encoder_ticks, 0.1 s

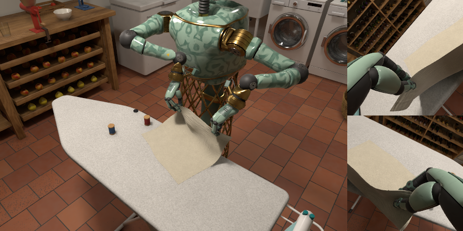R joints 90 3 70 125 -132 -84 149, 281 65 983, -12 36 -93, 96 -18 -20, 0, tips 14 30 105, 22 40 105, 4 38 105. L joints 142 110 34 134 67 63 -156, 319 273 1006, -7 -9 -99, -98 19 5, 0, tips 16 -34 105, 16 -44 106, 4 -42 105. Torso joints 794. Camera 958 620 1618, -60 -52 -61, -65 76 0
3068,2077,2849,3475,544,1096,3746,0,14,30,105,22,40,105,4,38,105,3665,3296,2431,3567,2811,2763,270,0,16,-34,105,16,-44,106,4,-42,105,794

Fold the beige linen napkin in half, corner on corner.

3075,2117,2855,3472,557,1126,3723,0,14,47,99,17,30,100,4,33,103,3724,3128,2304,3506,2835,2644,351,0,14,-50,99,17,-33,102,4,-37,103,794
